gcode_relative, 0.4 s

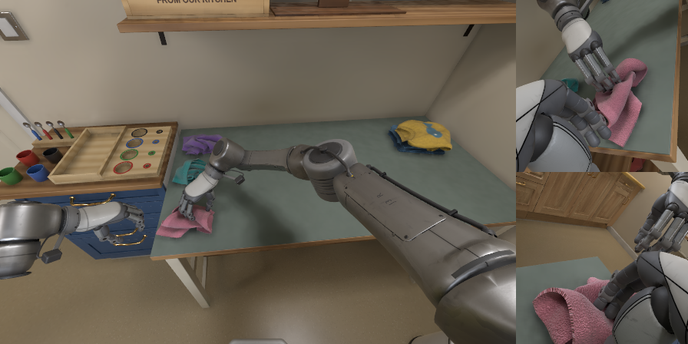R 546 199 818, -9 12 -99, -58 80 15, 41, tips 14 22 134, 24 80 135, 6 80 135, -11 81 132. L 444 379 863, 7 -7 -100, -70 71 -10, 41, tips 14 -22 134, 25 -79 136, 6 -79 136, -11 -80 132. Base. Head 0 46. Camera 135 3 1441, 69 0 -72, 0 -100 0

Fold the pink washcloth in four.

T1 G91 G1 X1.8 Y-2.2 Z-0.6 A0.0 B0.0 C0.0 S0.0
T1 M100 (thumb) 3.9 35.5 -12.0
T1 M100 (index) -1.2 -20.1 -5.6
T1 M100 (middle) -0.4 -11.2 -3.9
T1 M100 (ring) 0.0 -4.5 0.1
T2 G91 G1 X0.0 Y0.0 Z0.0 A0.0 B0.0 C0.0 S40.7
